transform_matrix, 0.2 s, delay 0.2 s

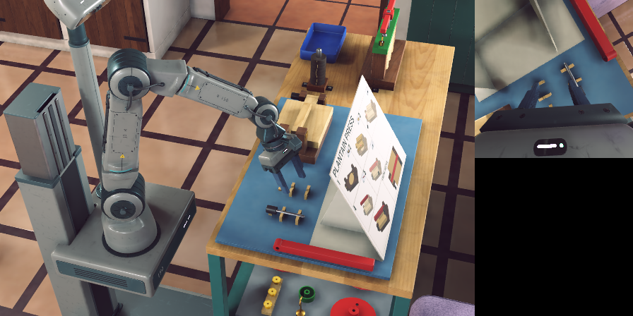R 483 164 108, 39 -5 -92, -40 -91 -12, 58. Base. Camera 813 -1171 1398, -26 71 -66, 95 31 -4
matrix: 0.831 -0.401 0.386 0.483 -0.416 -0.908 -0.049 0.164 0.370 -0.119 -0.921 0.108; gripper: 0.058
base: 0.000 0.000 0.000

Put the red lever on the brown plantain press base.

matrix: 0.875 -0.166 0.455 0.510 -0.168 -0.985 -0.036 0.065 0.454 -0.044 -0.890 0.079
